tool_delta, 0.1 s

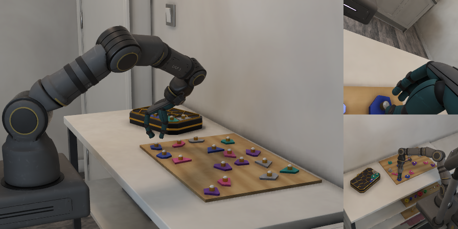R -49 462 1606, 0 100 0, -93 0 37, 17, tips 12 24 105, 18 54 106, 4 55 106. Base. Camera 513, 0 24 97, 100 1 0

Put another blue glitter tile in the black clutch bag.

R501501515500500500499t500500500i500501500m500500500 B500500500
